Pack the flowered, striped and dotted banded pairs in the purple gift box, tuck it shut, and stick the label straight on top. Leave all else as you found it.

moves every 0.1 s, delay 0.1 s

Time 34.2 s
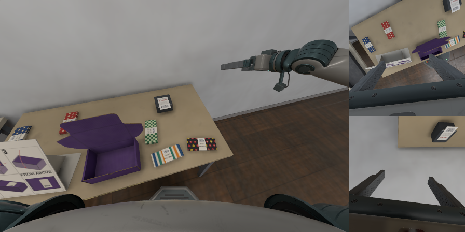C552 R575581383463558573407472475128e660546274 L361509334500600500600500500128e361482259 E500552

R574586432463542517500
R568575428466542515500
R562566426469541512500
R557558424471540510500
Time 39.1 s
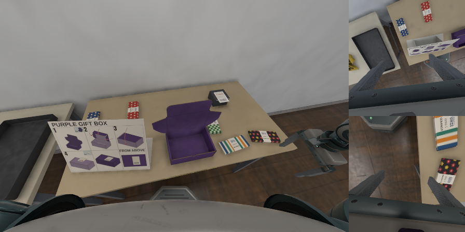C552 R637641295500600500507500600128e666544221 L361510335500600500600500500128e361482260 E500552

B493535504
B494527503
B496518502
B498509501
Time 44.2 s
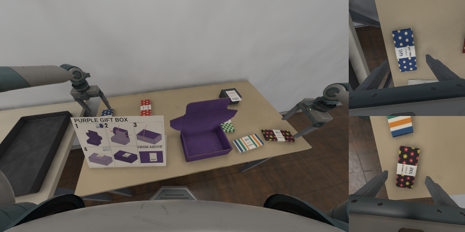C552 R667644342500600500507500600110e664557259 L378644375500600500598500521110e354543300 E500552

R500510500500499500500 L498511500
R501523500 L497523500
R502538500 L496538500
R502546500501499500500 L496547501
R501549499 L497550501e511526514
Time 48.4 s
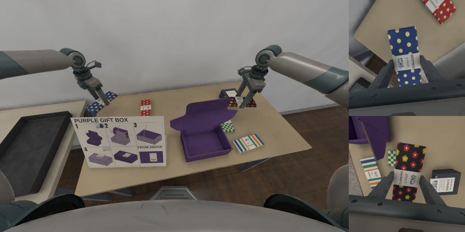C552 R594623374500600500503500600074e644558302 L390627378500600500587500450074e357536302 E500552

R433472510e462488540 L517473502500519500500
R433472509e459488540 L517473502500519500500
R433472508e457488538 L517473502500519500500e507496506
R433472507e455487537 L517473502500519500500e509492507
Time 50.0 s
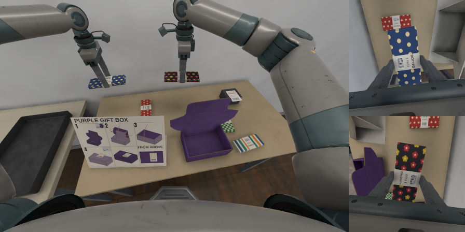C552 R507587383500600500500500600074e582538340 L412594382500600500520500402074e367522309 E500552

R441474501 L516477501500515500500
R451479501501499501500 L512482501500513500500
R466485500 L509487500500509500500
R482491500
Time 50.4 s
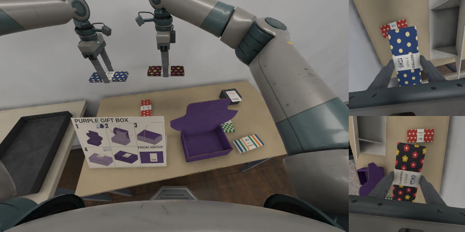C552 R489580384500600500500500600074e562533342 L417588383501600500503500400074e370519310 E500552

R493495499
hold
hold
hold
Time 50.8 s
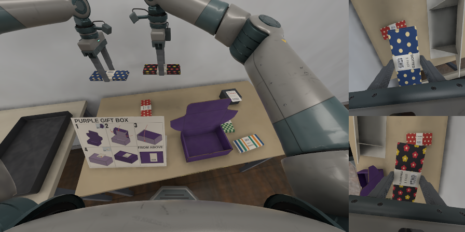C552 R485579385500600500499500600074e557532341 L418587383501600500500500400074e371519311 E500552

hold
hold
R502499498
R503499498 L502498498
hold
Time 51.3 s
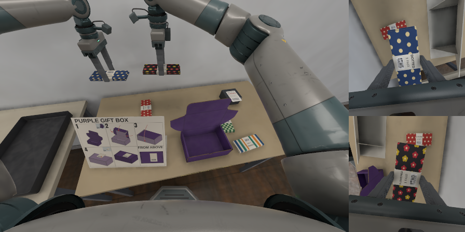C552 R485579385500600501499499600074e557532341 L418587383501600500500500400074e371519311 E500552

hold
hold
hold
B497496501
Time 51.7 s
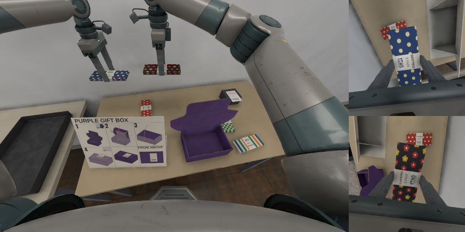C552 R485579384500600501499499600074e557532342 L418587383501600500500500400074e371519311 E500552

B492490503
R503498497500500500500 L503498498 B486482506
L505496496501500501500 B480475508
B474468509
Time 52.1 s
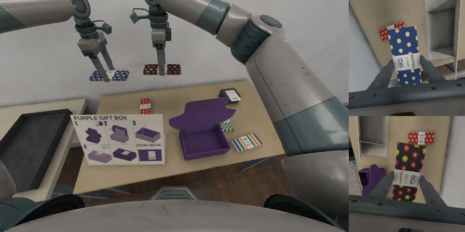C552 R486579384500600500499500600074e558532341 L418587382501600499500499400074e371518311 E500552

B470462511
B466457513
B463453514
B460450515
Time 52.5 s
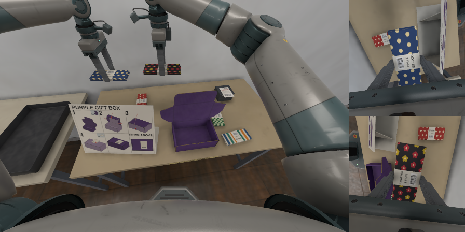C552 R486578384500600500499500600074e556532343 L418586382500600500500500400074e369518313 E500552

B459447516
B458446516
B457445516
B457446516
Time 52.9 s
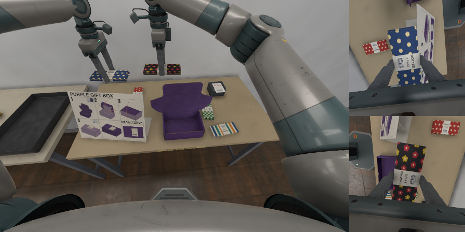C552 R486578384500600500499500600074e555532344 L418586383500600500500500400074e369518314 E500552

B459448516
R500499499 B462451515
B465455513
B468460512
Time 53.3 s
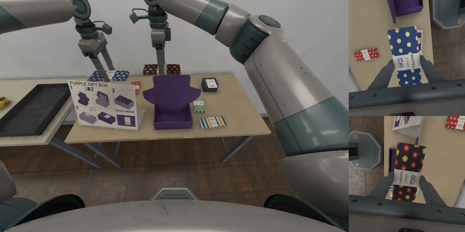C552 R485578385500600501499499600074e554532344 L418586383500600500500500400074e369519314 E500552

B472465510
B477471509
B482478507
B488485505
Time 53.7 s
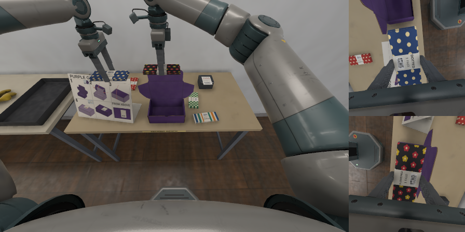C552 R485578385500600501499499600074e555532343 L417586383500600500500500400074e369519313 E500552

B494492502
hold
L499500500
hold
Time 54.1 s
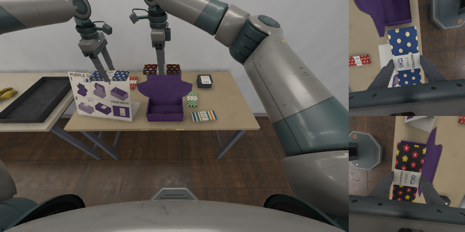C552 R485579385500600500499500600074e556532342 L418587383500600500500500400074e371519311 E500552

hold
hold
hold
hold
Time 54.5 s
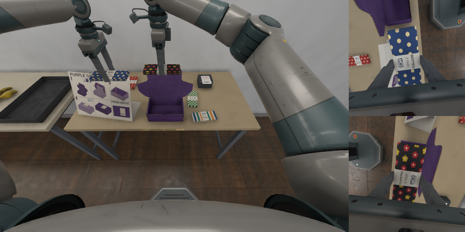C552 R485578384500600500499500600074e557532342 L418586383500600500500500400074e371518311 E500552

hold
hold
hold
hold
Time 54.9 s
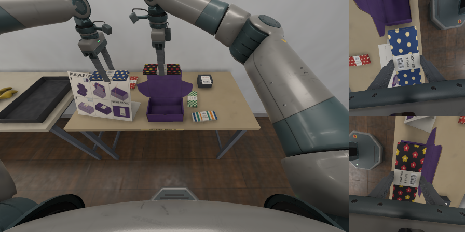C552 R485579384500600500499500600074e557532341 L418587383500600500500500400074e371518311 E500552

hold
hold
R501512499
R501528499
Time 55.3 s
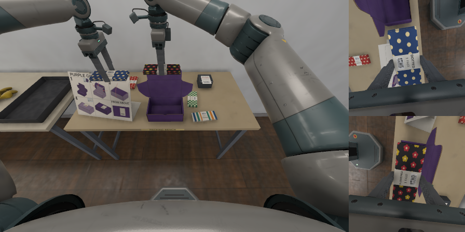C552 R485579384500600500499500600074e557532342 L418587383500600500500500400074e371518311 E500552

R501548499
R501561500
R501570500e505543503
R501573500e503543503
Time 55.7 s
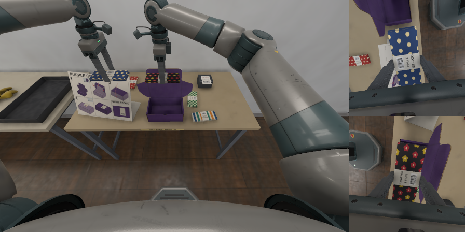C552 R485594385500600500499500600074e558540343 L418587383500600500500500400074e371518311 E500552

R500574499e500543501
R500574499e500543499
R501574499
R501572499
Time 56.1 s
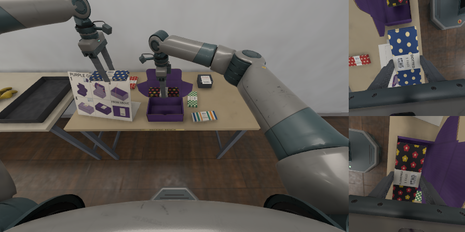C552 R485618385500600500499500600074e559553343 L418587383500600500500500400074e371518311 E500552

R501562499
R501548499
R501529498
R501514498500499500500
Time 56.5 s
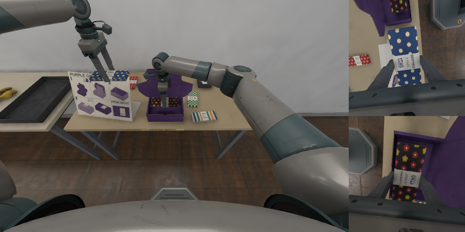C552 R485638385500600500499500600074e559566342 L418587383500600500500500400074e371518311 E500552

hold
hold
hold
hold
R501506505
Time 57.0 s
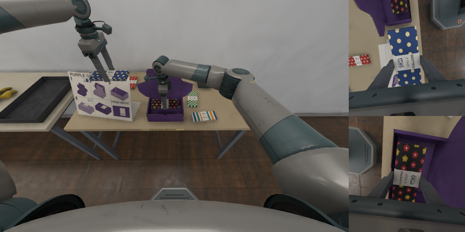C552 R485641385500600500498500600074e559568342 L418587383500600500500500400074e371518311 E500552

R501515511501501500500
R501528514
R502537512
R502545508e485522494
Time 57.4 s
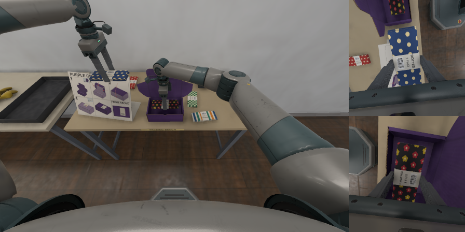C552 R485646389500600500499500600074e556570341 L418587383500600500500500400074e371518311 E500552

R501546504
R501544501
R501538500
R501530499
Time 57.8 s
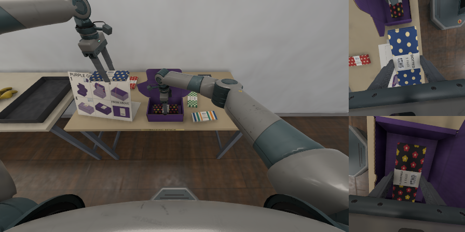C552 R485661390500600500499500600074e552577339 L418587383500600500500500400074e371519311 E500552

R501520499
R501511499
hold
R501501499
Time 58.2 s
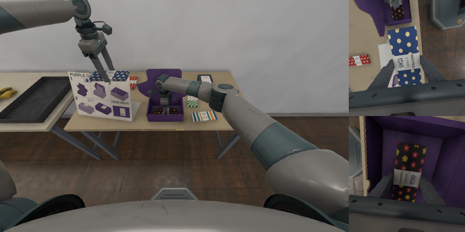C552 R485668390500600501499499600074e550582338 L418587383500600500500500400074e371519311 E500552

hold
hold
hold
R501499498500500500519
hold
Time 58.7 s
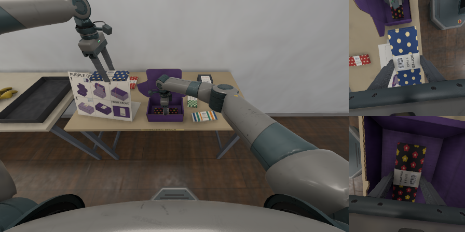C552 R485669391500600501499499600074e550583338 L418587383500600500500500400074e371519311 E500552

hold
hold
R501494499 L506501499
R501485499 L514506499
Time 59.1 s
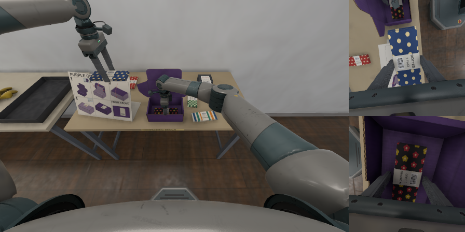C552 R485669390500600501499499600093e550583338 L418587383500600500500500400074e371519311 E500552

R501472499 L525513499
R502460499 L537521500
R502450498e508473508 L546526500
R503442498e509468509 L551530500e528509525
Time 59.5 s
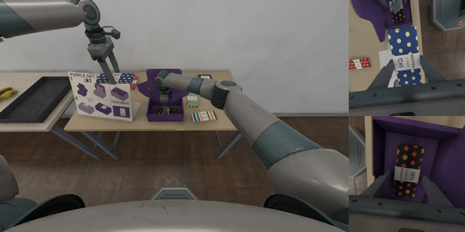C552 R485660390500600501499499600093e552579339 L426592383500600500500500400074e374520314 E500552

R515446497500499500500e521470507 L553531500
R535460494499498500500e538480504 L553531500
R553476492499497500500e552489501 L553531500
R564486491499496500500e561494497 L554532500
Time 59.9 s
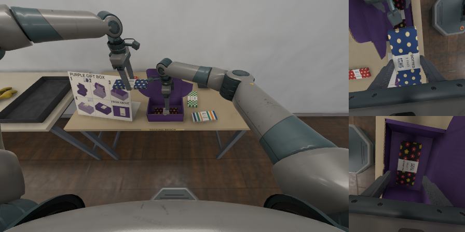C552 R491644390500600501498499600093e560570341 L442602384500600500500500400074e383522321 E500552

R568491491500495500500e564497493 L553532501
R568492490500495500500e563497490 L552533500
R568494490499495500500e561497487 L551533500
R568495490499496500500 L550535500
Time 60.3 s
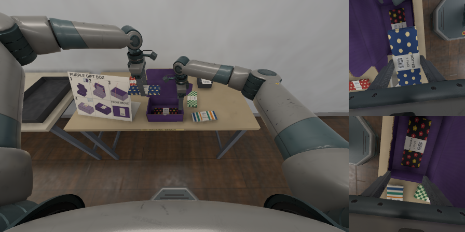C552 R512642387500600501493499600093e580568340 L459613384500600500500500400074e393526329 E500552

R568498490499496500500 L549536500
R568501490 L548538500
R567505491 L545540500
R565510492 L541542500e539528515
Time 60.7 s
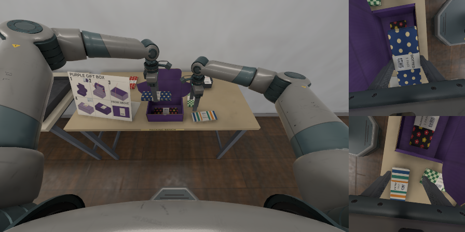C552 R534641384500600501489499599093e600567334 L474625385500600500500500400074e406533336 E500552

R558512492 L532541500e534527512
R547509493 L521535500
R533505494 L511525499
L504513499501499499500
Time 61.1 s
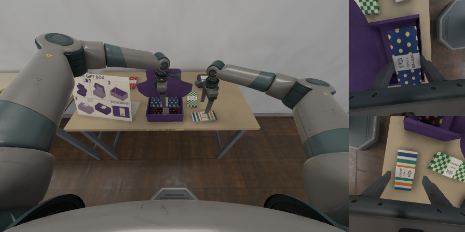C552 R551645382499600500489500599093e614568326 L484638385499600500500500400074e416541340 E500552

R507499498
hold
R500499499 L498500499500500500500
hold
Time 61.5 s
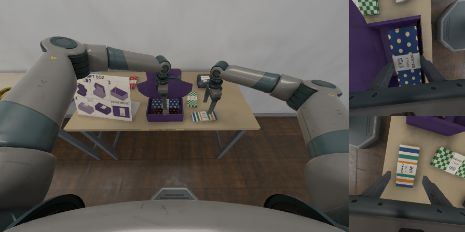C552 R555645382500600500489500599093e618568324 L485640385500600500501500400074e418543340 E500552

hold
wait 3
R498498499 L498498499
hold
hold
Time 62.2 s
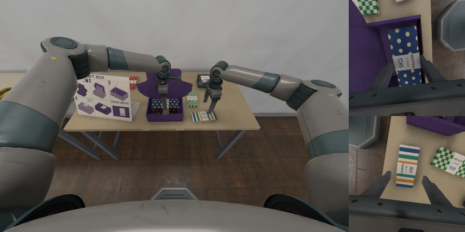C552 R555645382500600500489500599093e617568324 L485640385500600500501500400074e417544340 E500552

hold
R499499499
hold
R499501499500500500517 L499501500
R499510499e496503502 L499509505
